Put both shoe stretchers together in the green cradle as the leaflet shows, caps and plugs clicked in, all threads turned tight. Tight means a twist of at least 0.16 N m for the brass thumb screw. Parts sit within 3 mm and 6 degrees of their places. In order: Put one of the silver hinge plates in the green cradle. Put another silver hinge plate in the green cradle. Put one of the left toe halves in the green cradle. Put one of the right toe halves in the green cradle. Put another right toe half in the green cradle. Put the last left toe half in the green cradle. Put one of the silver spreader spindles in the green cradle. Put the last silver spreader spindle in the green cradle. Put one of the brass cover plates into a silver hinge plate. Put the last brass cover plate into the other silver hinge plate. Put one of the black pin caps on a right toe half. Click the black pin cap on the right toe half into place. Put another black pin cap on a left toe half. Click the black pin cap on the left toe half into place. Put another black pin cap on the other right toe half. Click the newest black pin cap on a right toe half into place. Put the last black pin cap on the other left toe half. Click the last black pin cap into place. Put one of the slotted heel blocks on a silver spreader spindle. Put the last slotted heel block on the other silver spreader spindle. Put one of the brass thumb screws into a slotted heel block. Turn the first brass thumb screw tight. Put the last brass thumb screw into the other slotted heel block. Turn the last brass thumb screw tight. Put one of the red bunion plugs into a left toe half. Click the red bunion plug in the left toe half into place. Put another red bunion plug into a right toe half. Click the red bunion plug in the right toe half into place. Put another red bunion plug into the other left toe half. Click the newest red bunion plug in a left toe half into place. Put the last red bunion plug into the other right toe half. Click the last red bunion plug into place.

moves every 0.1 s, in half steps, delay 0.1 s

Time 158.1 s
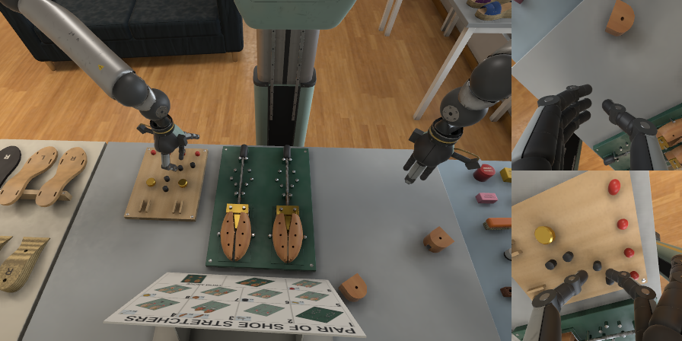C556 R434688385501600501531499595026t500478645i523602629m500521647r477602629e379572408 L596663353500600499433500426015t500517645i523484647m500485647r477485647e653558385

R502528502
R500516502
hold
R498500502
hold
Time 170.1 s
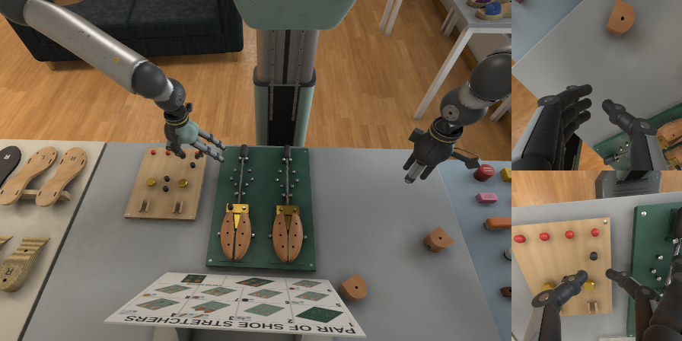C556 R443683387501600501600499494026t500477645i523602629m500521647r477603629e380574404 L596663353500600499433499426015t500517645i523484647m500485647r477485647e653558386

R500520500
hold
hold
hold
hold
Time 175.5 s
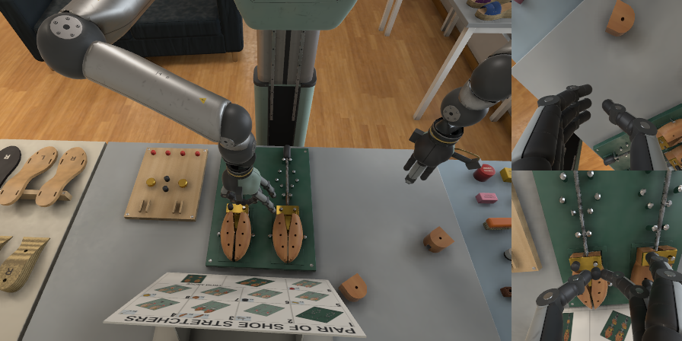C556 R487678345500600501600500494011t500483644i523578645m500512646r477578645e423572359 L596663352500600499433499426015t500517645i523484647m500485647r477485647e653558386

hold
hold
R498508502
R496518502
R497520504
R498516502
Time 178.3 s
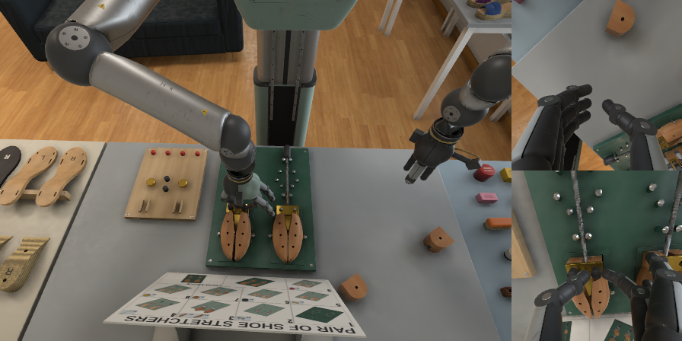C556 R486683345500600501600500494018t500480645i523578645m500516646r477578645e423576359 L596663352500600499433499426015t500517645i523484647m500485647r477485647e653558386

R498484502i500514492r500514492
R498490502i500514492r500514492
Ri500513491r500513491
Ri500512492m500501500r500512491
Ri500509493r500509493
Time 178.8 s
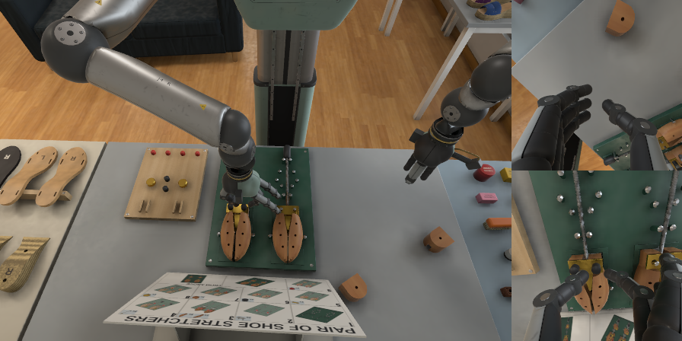C556 R486681345500600501600500494022t500479645i523596635m500519647r477596635e423575359 L596663352500600499433499426015t500517645i523484647m500485647r477485647e653558386

Ri500507495r500507495
hold
hold
R498498502500498500500t500503500m500496500
Rt500504500m500495500r500501499
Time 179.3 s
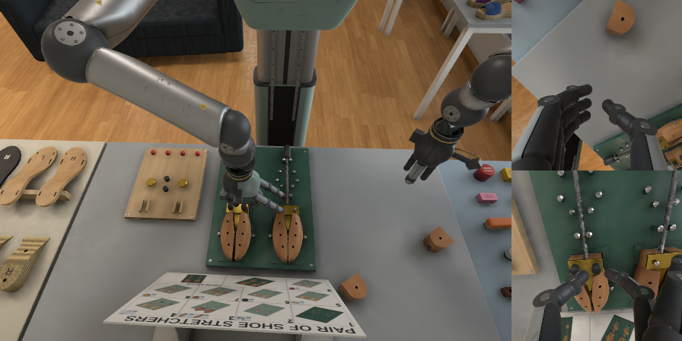C556 R486681345500600501600500495022t500479645i523603629m500519647r477601631e423575359 L596663352500600499433499426015t500517645i523484647m500485647r477485647e653558386

R498498500t500504500m500495500
Rt500504500m500495500
Rt500504500m500495500
Rt500504500m500495500
Rt500504500m500495500
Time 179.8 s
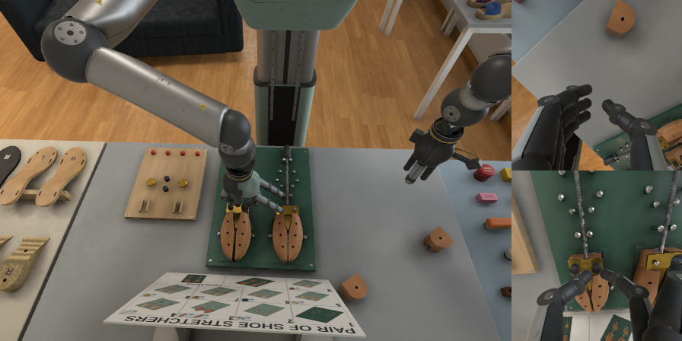C556 R486681344500600501600500495008t500485645i523602629m500511647r477601631e423574359 L596663352500600499433499426015t500517645i523484647m500485647r477485647e653558386

Rt500504500m500495500
R498504502t500504500m500495500
R498510502t500504500m500496500
R498514502t500504500m500497500
R497518504t500504500m500499500
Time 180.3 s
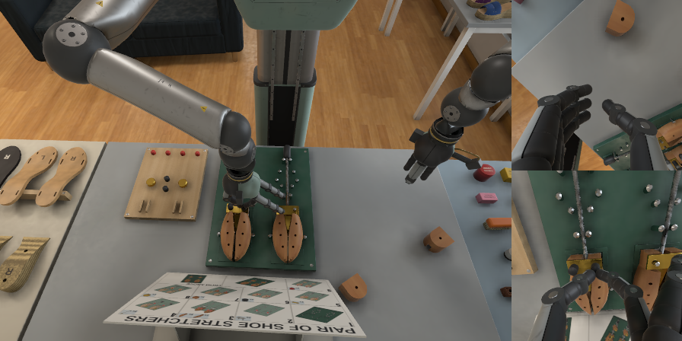C556 R487682344501600501600499495000t500490645i523602629m500506647r477601631e424575359 L596663353500600499433499426015t500517645i523484647m500485647r477485647e653558386

R495520505t500501500
R494522503t500505498i500499501m500490496r500501499
Rt500504498i500498502r500499500
Ri500497502r500499501
hold
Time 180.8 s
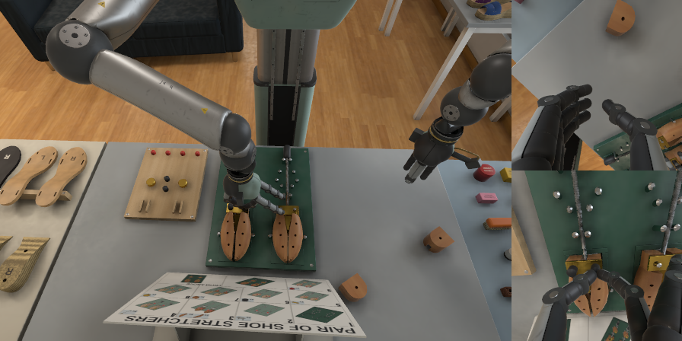C556 R487683344501600500600499495000t500490644i523601631m500507647r477598633e424576359 L596663353500600499433499426015t500517645i523484647m500485647r477485647e652558385

hold
R495520505i500497502r500501499
R495522505
R495522505
Rr500499501
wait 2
R495508505t500502499m500495498
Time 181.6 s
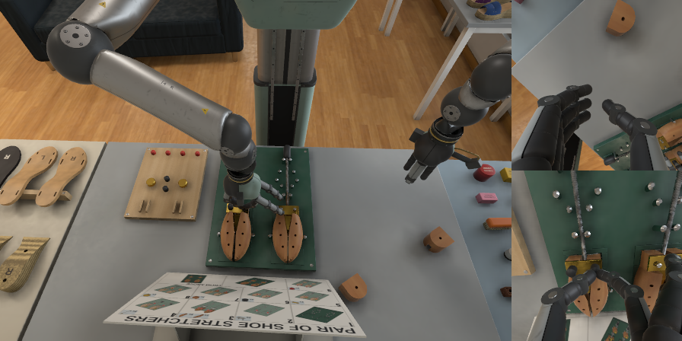C556 R487683344501600500600499495000t500490644i523596634m500507646r477598633e424576359 L596663353500600499433499426015t500517645i523484647m500485647r477485647e652558385

R491490505t500501500m500499500r500501499
R473470511t500499500m500500499e477474507
R448454520t500498500m500500499
R417466530m500500499
R392488539t500497500
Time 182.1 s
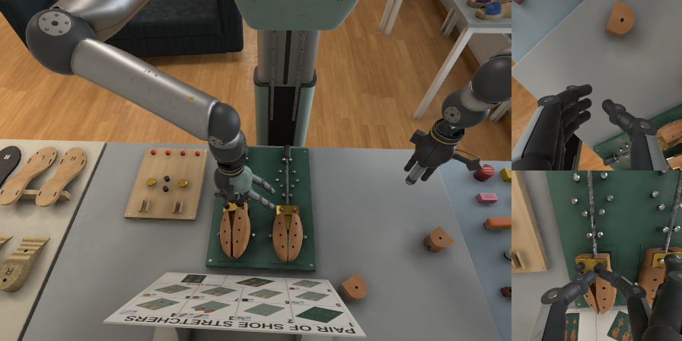C556 R476676348500600501600500495002t500489644i523596634m500509647r477597634e413570364 L596663352500600499433499426015t500517645i523484647m500485647r477485647e653558386

R386498538t500493501i500503498m500506500r500504497
R384500538t500490501i500504497m500510500e415484575
R388500536t500489501i500505496m500511500
R388500538m500508500r500503497
R388500540t500496500
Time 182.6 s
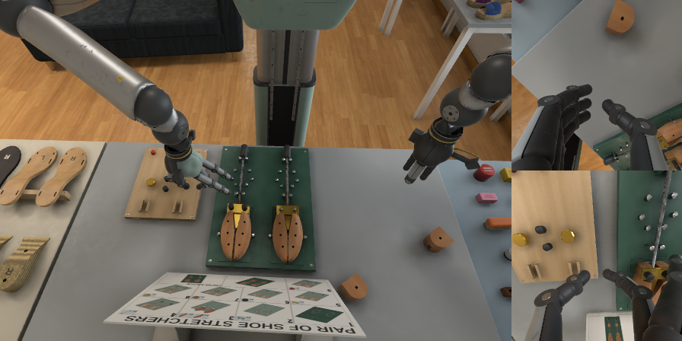C556 R445676358501600500600499495023t500478645i523601630m500519646r477601631e388567387 L596663352500600499433500426015t500517645i523484647m500485647r477485647e653558386

R392506540500502502500t500499500
R415526531i500501499
R442544521
R469544510e499510506
R490534503e505504489
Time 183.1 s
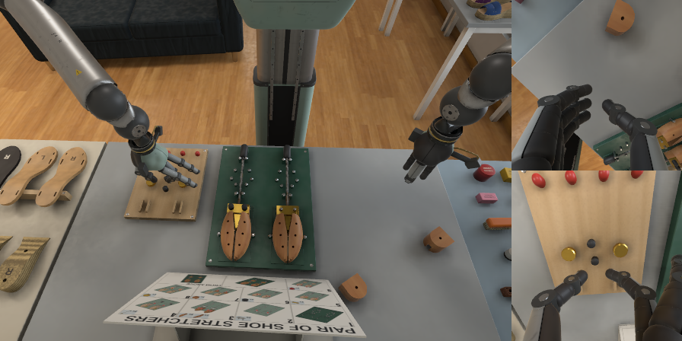C556 R425684365501600501600499494026t500477645i523602629m500521647r477602629e380568404 L596663353500600499433500426015t500517645i523484647m500485647r477485647e653558386

R500516500e505502489
Re502506498
hold
hold
hold
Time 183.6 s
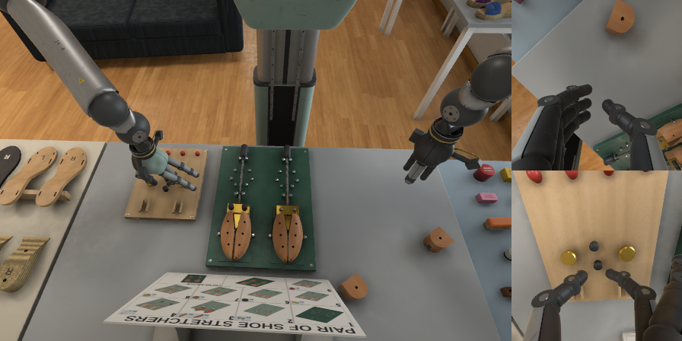C556 R425686365500600500600500494026t500477645i523602629m500521647r477602629e380569403 L596663353500600499433499426015t500517645i523484647m500485647r477485647e653558386

hold
R502500500
hold
hold
hold
R502512502
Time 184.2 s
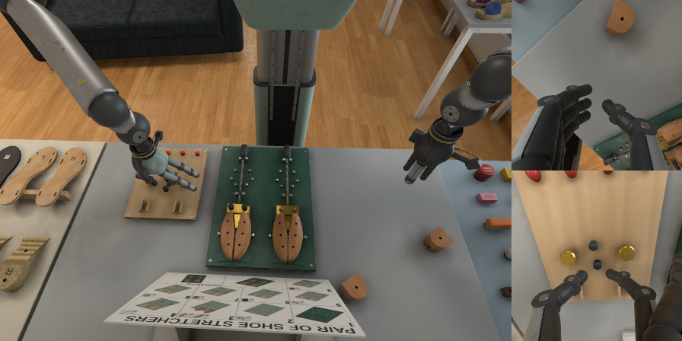C556 R425686365500600500600500494026t500477645i523602629m500521647r477602629e380569403 L596663352500600499433500426015t500517645i523484647m500485647r477485647e653558386

R504528501
R502532502
R500528502
R500514502
R500504504
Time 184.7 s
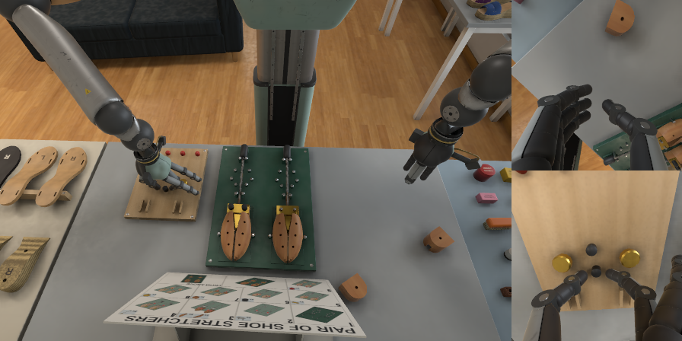C556 R426693365500600501600500494026t500477645i523602629m500521647r477602629e382572400 L596663352500600499433500426015t500517645i523484647m500485647r477485647e653558386

hold
hold
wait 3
Rt500503500m500497500
Rt500505500m500496500
hold
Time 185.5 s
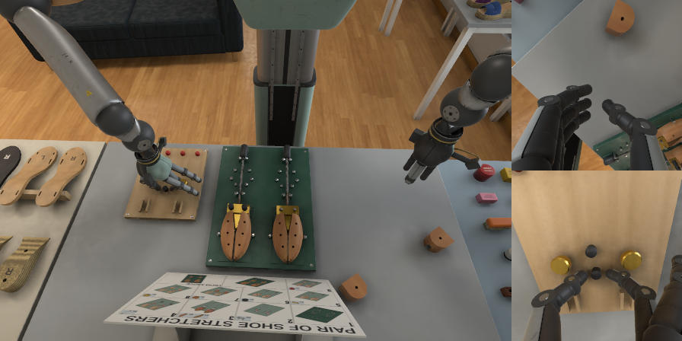C556 R426693365501600500600500494024t500478645i523602629m500520646r477602629e382572400 L596663352500600499433500426015t500517645i523484647m500485647r477485647e653558386

Rt500505500m500495500
Rt500505500m500496500
Rm500496500
Rt500505500m500495500
Rt500502499m500497499
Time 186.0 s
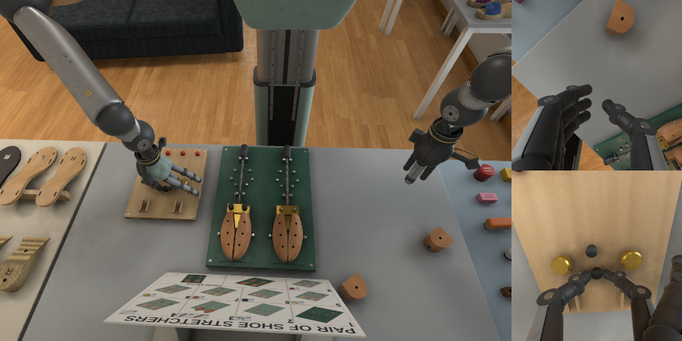C556 R426693365500600500600500494013t500484645i523602629m500515647r477602629e382572400 L596663353500600499433500426015t500517645i523484647m500485647r477485647e653558386

Rt500504498i500497503m500492497r500497503
Rt500507496i500495504m500487494r500494505
R500492502t500508497i500494505
R500476502t500508497i500494505r500494505
R500460500i500494505r500494505
R502448502i500493505r500493505
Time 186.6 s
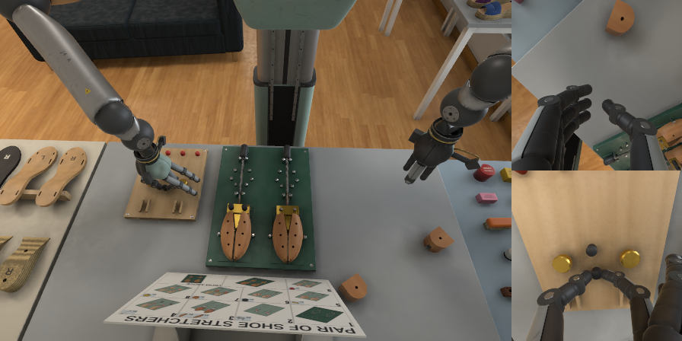C556 R426690365500600500600500494011t500485644i523596634m500513646r477596635e381570402 L596663352500600499433500426015t500517645i523484647m500485647r477485647e653558386

R512440501i500493504r500493505e495474505
R524438497i500493504e499476494
R541440491i500493504r500495503e509480475
R567448484i500493504r500497502e524486447
R590464479i500493504e541494420
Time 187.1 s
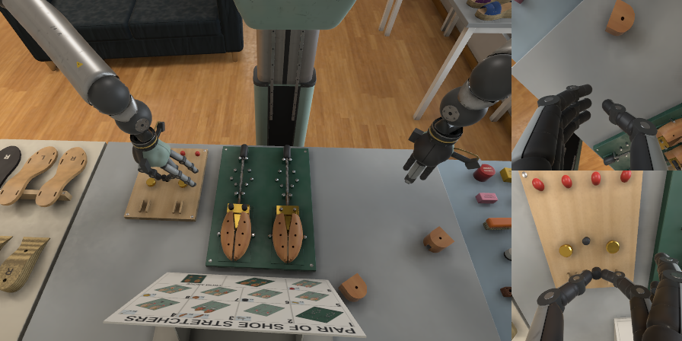C556 R433674363500600500600500494011t500485644i523586641m500513646r477587641e382565398 L596663353500600499433500426015t500517645i523484647m500485647r477485647e653558386

R608482475i500493503r500498501e558498400
R616496474e577504392
R622498473500500498500e586510399
R622498475i500499501r500498501e595512408
R618498475
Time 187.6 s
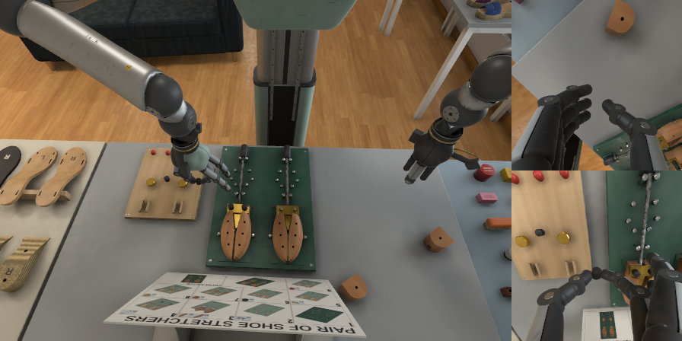C556 R463671355500600501600500494011t500485644i523578645m500513646r477585642e403566371 L596663352500600499433500426015t500517645i523484647m500485647r477485647e653558386

R616498476
R616498476
R614498476
R616498476e613508456
R606506477e605508467
